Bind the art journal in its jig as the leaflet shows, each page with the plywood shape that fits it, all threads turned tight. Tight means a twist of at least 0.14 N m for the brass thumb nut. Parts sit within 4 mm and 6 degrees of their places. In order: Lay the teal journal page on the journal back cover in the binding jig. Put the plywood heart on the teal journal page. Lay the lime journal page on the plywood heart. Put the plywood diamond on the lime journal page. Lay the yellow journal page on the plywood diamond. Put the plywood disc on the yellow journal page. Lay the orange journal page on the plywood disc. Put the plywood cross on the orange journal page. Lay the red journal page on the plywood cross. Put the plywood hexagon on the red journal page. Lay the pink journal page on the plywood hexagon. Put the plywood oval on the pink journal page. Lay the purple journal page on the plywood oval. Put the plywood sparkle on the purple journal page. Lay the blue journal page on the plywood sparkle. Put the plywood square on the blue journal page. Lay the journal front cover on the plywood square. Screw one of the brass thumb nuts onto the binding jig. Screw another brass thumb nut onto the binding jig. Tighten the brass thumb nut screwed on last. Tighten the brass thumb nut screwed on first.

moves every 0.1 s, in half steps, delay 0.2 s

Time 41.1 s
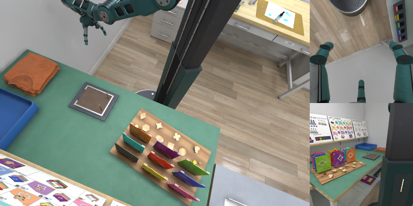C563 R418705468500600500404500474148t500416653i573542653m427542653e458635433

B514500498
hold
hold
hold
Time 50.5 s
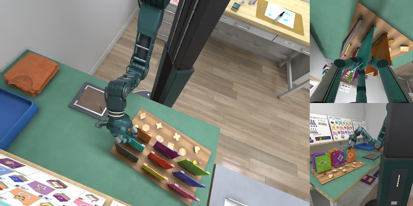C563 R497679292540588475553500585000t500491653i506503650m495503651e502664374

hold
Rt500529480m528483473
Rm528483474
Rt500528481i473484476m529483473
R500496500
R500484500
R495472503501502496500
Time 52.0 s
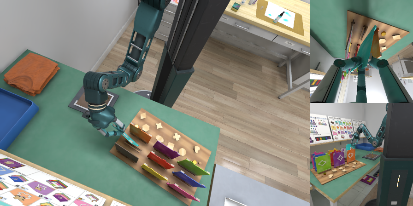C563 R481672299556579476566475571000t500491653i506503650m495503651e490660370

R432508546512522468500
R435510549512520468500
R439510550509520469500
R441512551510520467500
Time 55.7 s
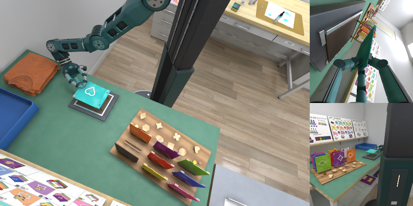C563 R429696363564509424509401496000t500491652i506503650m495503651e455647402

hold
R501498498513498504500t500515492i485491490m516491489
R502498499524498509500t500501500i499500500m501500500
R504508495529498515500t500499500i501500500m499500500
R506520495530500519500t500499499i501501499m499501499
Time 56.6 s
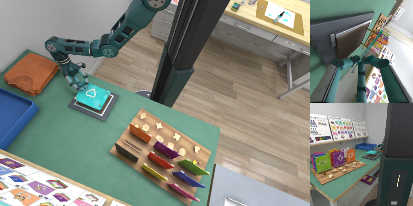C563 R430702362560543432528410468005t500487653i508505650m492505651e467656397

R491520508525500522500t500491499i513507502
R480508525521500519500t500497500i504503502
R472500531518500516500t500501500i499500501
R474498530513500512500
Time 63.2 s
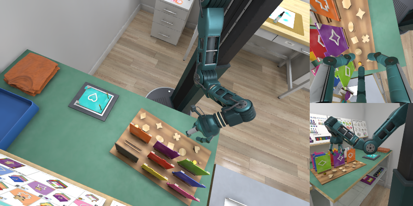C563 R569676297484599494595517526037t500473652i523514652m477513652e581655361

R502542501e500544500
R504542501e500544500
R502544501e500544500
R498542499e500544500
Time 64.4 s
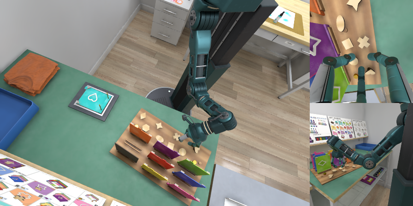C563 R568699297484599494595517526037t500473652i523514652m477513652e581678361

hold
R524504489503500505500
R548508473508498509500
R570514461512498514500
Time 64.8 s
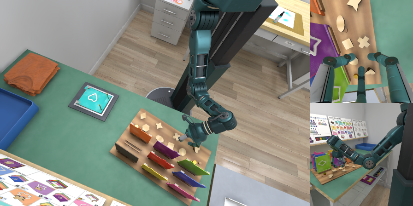C563 R569699297483598495595518526037t500473652i523514652m477513652e582677360

R580520457516500517500
R573522466514502517500
R555522477513502512500
R534518490510502509500
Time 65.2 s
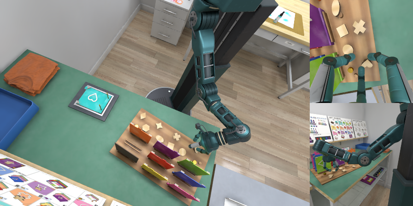C563 R584703289472596505592526528037t500473652i523514652m477513652e593665352

R520510498
R506504500
hold
hold
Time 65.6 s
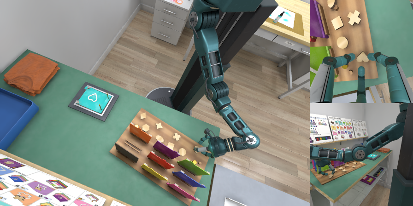C563 R589705288468594509592528528037t500473652i523514652m477513652e598658348

R500500500
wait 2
R498520501502500501500
R496538501504500501500t500502500i498499500m502499500
R496540501t500504500i496498500m504498500
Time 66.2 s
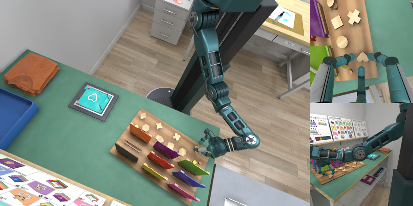C563 R589707287468594510592528529037t500473652i523514652m477513652e598658348

R500528500i496498500m504498500
R499516502t500504500i496497500m504497500
Rt500504500i496497500m504497500
Rt500504500i496497500m503498500
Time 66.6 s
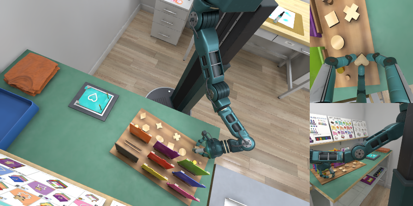C563 R589713288468594511592528529028t500478652i519511652m482511652e598657347

Rt500501500i498499499m501499500
Rt500503498i494497497m505497497
Rt500504497i493496496m507496496
Rt500504498
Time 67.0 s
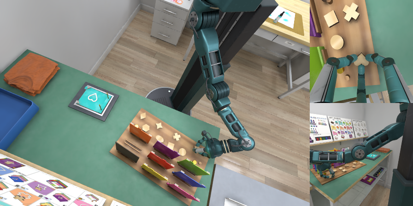C563 R589713288468594511592528529024t500479652i518510652m483510652e598657347

Rt500504499m505497498
hold
hold
Rt500502499i494497498m506497498
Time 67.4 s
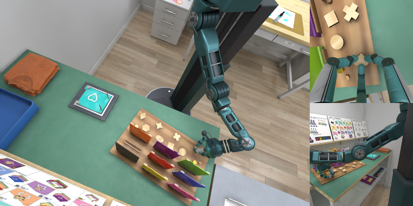C563 R589712288468594511592528529019t500483651i515509651m485509651e598657347

Rt500503499i493496497m507496497
Rt500504498i492495496m508495496
hold
R498498501
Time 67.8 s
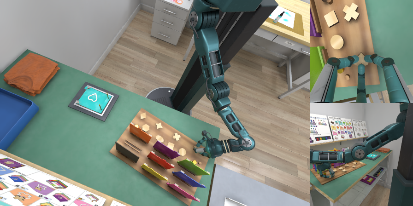C563 R589712288468594511592528529017t500485650i515509651m485509651e598657347

R498490501
R498484499
R500482500
hold
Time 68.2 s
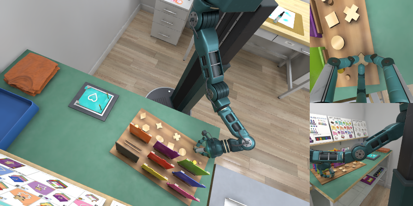C563 R588711288468594511592528529017t500485650i515509651m485509651e597658347

R500496500
hold
hold
R498486501
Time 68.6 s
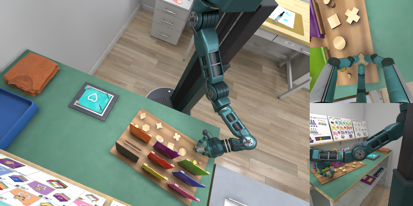C563 R588709288468594511592528529017t500485650i515509651m485509651e597658347

R491472503
R466468510496504501500
R436472518493508502500
R410478527491510502500
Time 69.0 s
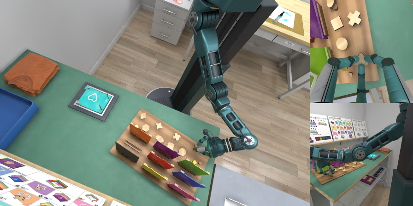C563 R586705288468594510592529528017t500485650i515509651m485509651e596660349

R398480532492510500500
R392484539492512500500
R394486541494512500500
R396488546494514500500
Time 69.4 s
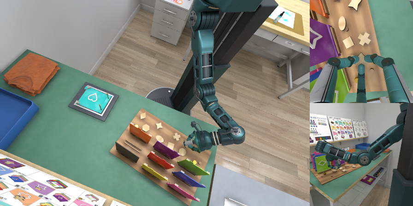C563 R566701295469595506594530519017t500485650i515509651m485509651e585672355

R398488549494514500500
R398486553494514498500
R400486555494516498500
R401484558494518498500
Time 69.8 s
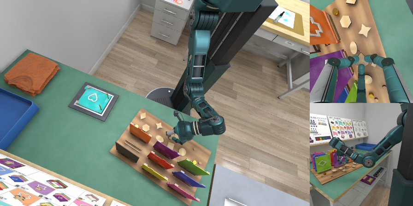C563 R545698305470595504595529508017t500485650i515509651m485509651e574679362

R401484558497518497500
R401482558497518497500
R402484556497518497500
R402482556495518496500
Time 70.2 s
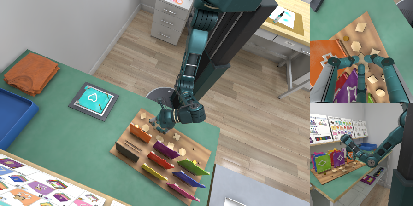C563 R524695317474596504596527495017t500485650i515509651m485509651e563683366

R400482553495518496500
R398482553497520497500
R399484551497520497500
R398484547497520495500
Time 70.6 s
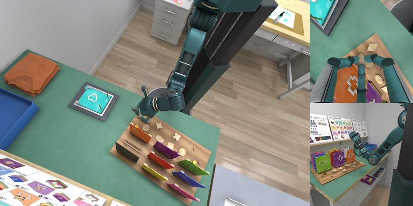C563 R504691328477597504596523482017t500485650i515509651m485509651e552682369

R395484544497522495500
R392484540495522494500
R392488539496522493500
R391490536498524493500
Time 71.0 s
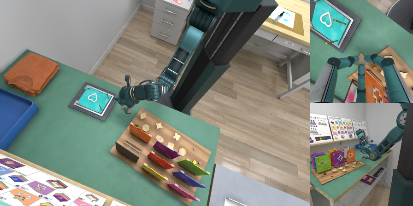C563 R482688337482598505592518467017t500485650i515509651m485509651e538678370

R391494536498524493500
R392502539497524495500
R396512542497526495500
R401528543496528493500
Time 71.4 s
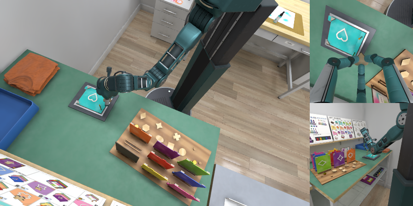C563 R460687345489599506586512451017t500485650i515509651m485509651e522669371

R412546542497532491500
R435566535497534491500
R461578524497534491500
R485570514498528493500
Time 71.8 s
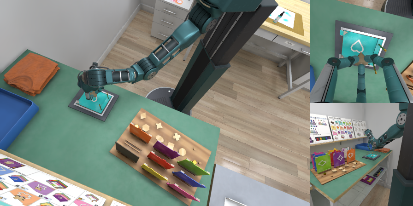C563 R442696354498600505574505433017t500485650i515509651m485509651e509658374

R500552506499520496500
R504530501501512498500
R502516501500506500500
hold
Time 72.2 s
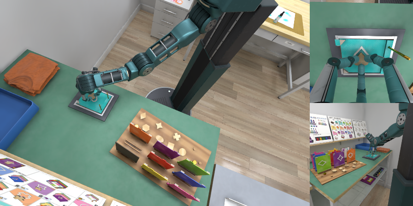C563 R441708356503600504563501422017t500485650i515509651m485509651e506654375

hold
hold
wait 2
R501506502
R501512502501502498500
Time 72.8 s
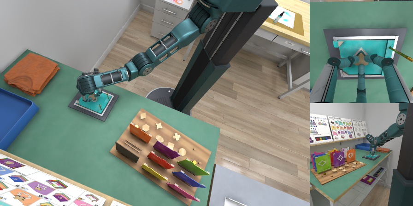C563 R441708356503600504562502422017t500485650i515509651m485509651e506654375

R501512502
R500508500
R500506500
R500504500
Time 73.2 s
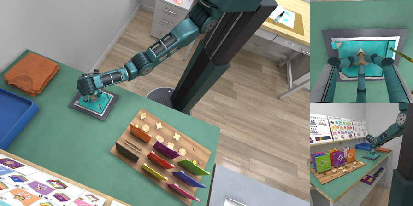C563 R441710357504600504561501421017t500485650i515509651m485509651e506654375

hold
hold
Rt500498501i496498498m504498498
Rt500491502i505503500m495503500
Rt500486502i511506501m490506501
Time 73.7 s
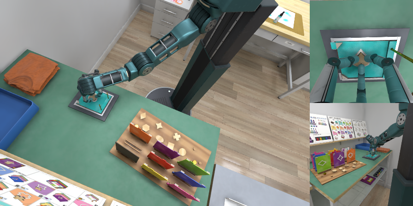C563 R441711357504600504561501421017t500485650i515509651m485509651e506654375

Rt500488502i511507502m489506502
hold
Rm496502501
hold
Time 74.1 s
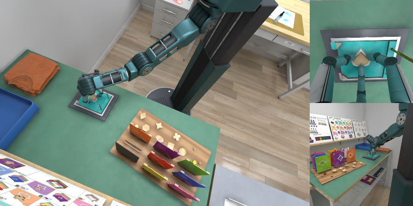C563 R441711357504600504561501421040t500471652i524514652m476514652e506654375

hold
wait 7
R500480500t500506500i496497500m505497500
R499460498498496499500
R497448491493486502500t500506500i495497500m505497500
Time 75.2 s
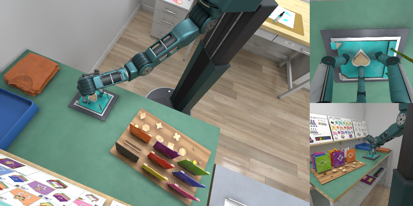C563 R441710357504600504561501421042t500471653i525515653m475515653e506654375

R498446487489476503500t500501500i499499500m502499500
R505444483487470502500t500505498i495497498m506497498
R515442477486466504500t500501500i498499500m502499500
R536446469486464504500t500503499i497498499m503498499
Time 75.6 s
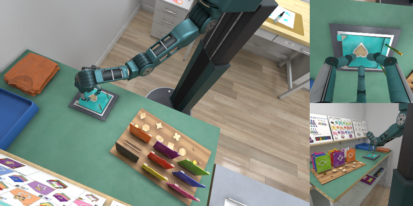C563 R441698354502600498572497431030t500477652i521512652m480512652e507657376

R559454463486464504500t500505498i494496497m506496497
R579466459485466502500t500499500i500500501m499501500
R592478457485466500500
R598490459487468500500t500497502i503502502
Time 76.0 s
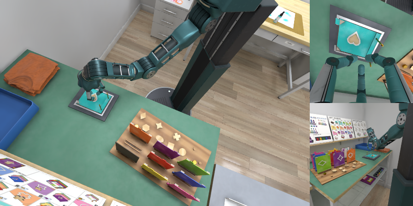C563 R451689346500599488587494452020t500481651i516509651m485509650e513665376

R602498460489470501500t500499501
R603504462489470501500
R605508463489470501500
R605510465489470501500
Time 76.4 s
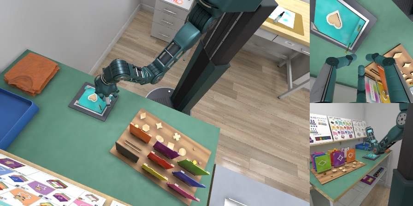C563 R472687338502598480596493473028t500478653i519511653m481511652e525674376

R605510465487470500500
R603510464487472500500
R605510465489472501500
R603512462489472501500
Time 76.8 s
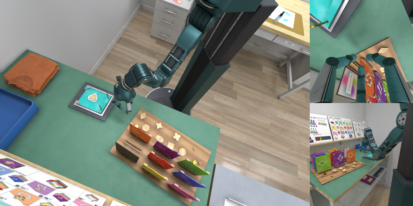C563 R494689330505596473600493494028t500478653i519511653m481511652e537682378

R603512464489472501500
R603512464492472500500
R603514464492472500500
R601516462491472502500
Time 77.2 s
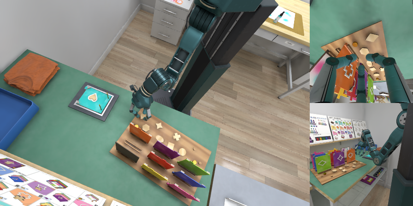C563 R516692322510594468599495515028t500478653i519511653m481511652e549688380

R601518462491472502500
R600516459490470499500
R597516454490470499500
R595518449490470499500
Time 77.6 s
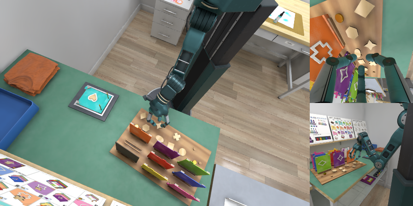C563 R537695314515592465594498535028t500478653i519511653m481511652e558691382

R590518444490470499500
R582518435492470498500
R573516430492470498500
R554514439494474498500
